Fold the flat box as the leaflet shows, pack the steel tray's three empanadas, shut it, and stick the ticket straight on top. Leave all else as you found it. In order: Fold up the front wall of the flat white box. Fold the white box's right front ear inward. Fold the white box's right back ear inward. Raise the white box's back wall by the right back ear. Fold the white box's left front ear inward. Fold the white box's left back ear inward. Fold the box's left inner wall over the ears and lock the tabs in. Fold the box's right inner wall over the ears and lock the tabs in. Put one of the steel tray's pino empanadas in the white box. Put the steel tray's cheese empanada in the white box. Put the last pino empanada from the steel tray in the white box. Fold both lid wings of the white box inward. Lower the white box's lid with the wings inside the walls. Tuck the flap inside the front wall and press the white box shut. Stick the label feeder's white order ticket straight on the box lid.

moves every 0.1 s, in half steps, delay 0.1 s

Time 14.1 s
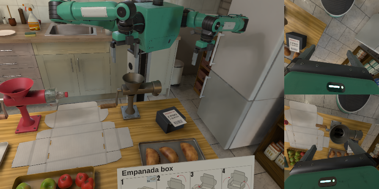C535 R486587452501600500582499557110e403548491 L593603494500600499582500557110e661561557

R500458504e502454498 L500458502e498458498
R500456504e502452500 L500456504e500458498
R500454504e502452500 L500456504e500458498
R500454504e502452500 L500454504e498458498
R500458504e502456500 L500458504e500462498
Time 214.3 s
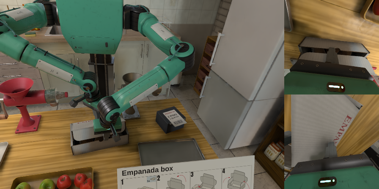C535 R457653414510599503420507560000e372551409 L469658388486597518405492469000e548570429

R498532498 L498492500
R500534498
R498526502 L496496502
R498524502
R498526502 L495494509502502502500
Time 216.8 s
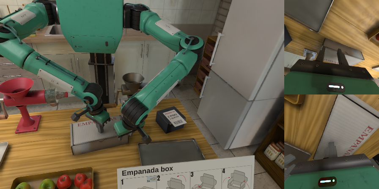C535 R463657397510599503420506560000e378556409 L492646383483593533416504445040e556564434

R500516500 L531496525519468492500
R498506502 L529496525519468492500
R496484502 L529496525519468490500
R492462505502498500500 L529496527519470490500
R475442513504492500500 L529494527519470492500
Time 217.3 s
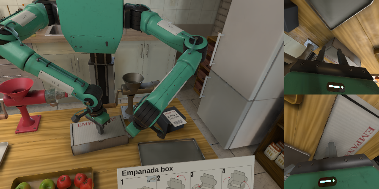C535 R463657396510599503420506560000e378558409 L500646390479587544437522425040e562565438

R454436523508486499500 L529492529519468492500
R439432528510482501500 L533492531519468490500
R435434531512480501500e440462506 L535494533519468490500
R448444525510482501500 L544496536519468490500
R464460520508488501500 L548494537519468492500
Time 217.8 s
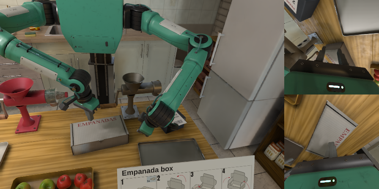C535 R450640402509599512412502548000e364548410 L510645397471581551463540416040e568565444

R481480512 L552492541519470492500
R490494505502498500500 L555494545519470492500
L559494546519468492500
L565494548519468490500
L568492551519468490500
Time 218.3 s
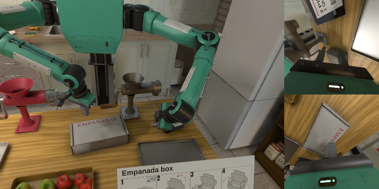C535 R447636404508599515410500544000e359546411 L525643408461574555492557418040e579564455

L568492551519468492500
L569492551519470492500
L570492553519470490500
L569492551519468490500
L569492551519468492500
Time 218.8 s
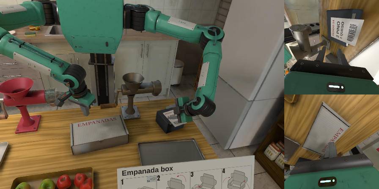C535 R447636404508599515410500544000e359546411 L544642421451568555519570431040e589562471

L569494551519470492500
L569494551519470490500
L569494551519470490500
L565494548519470492500
L550494539516476494500
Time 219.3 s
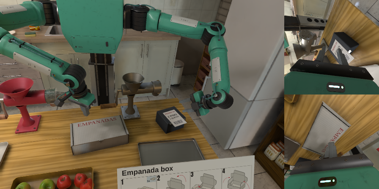C535 R447636404508599515410500544000e359546411 L564641434441563550542577453040e596561487

L535494529510484495500
L518496514506492495500
hold
L498498500500500500500
hold
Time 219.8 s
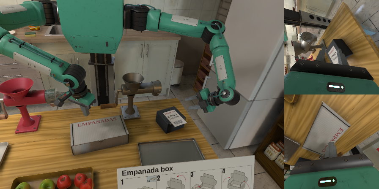C535 R447636404508599515410500544000e358546411 L570640439437561548549579463040e598560494

hold
R500498502 B500501499
R500498502500498500500 B499502497
R502498500 B498503494
R502498498500496500500 B498505492
